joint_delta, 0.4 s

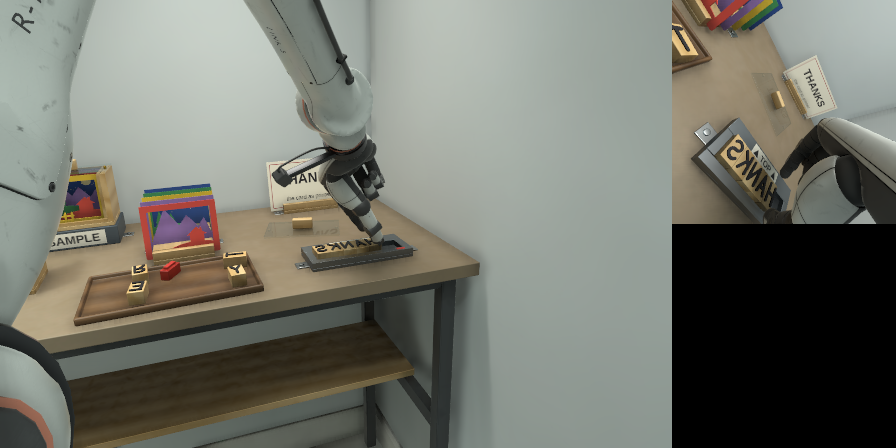R joints 20 26 100 25 11 -75, 732 -242 854, 15 -43 -89, 96 29 2, 29, tips 21 31 176, 21 102 178, 9 62 100, -14 58 90, -30 56 82. Torso joints 414. Camera -68 -178 1125, 95 -1 -31, -2 -100 -4

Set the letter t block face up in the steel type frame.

R482476483499643313501t500499500m500500504r500499504l500500502
